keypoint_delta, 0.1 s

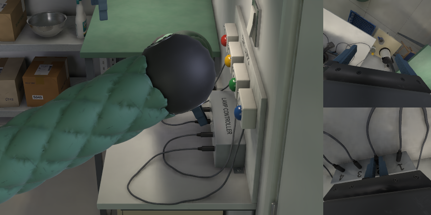R 93 749 1171, 41 91 -1, 2 1 100, 11. L -178 524 1383, 0 100 0, -29 0 96, 110. Camera 789, -1 52 85, 100 2 0

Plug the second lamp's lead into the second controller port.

R508501500505499511504499490 L501500500499501500499501500
